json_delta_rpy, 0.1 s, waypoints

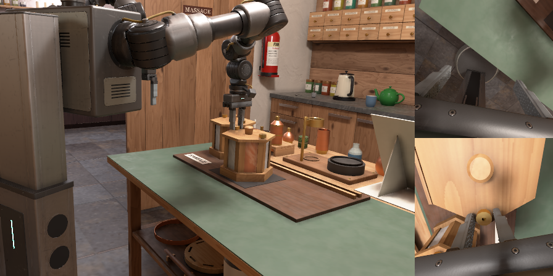R 548 -273 982, 0 0 -100, -96 27 0, 33. L 317 -3 1076, 0 0 -100, 0 -100 0, 110. Base. Camera -670 -883 1252, 83 50 -23, 52 -85 3

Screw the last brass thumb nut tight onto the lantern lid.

{"right": {"position": {"x": -0.7, "y": 0.1, "z": 0.0}, "rotation": {"roll": 0.0, "pitch": 0.0, "yaw": 25.5}, "grip": 0.16}, "left": {"position": {"x": -0.1, "y": 0.9, "z": 0.2}}}
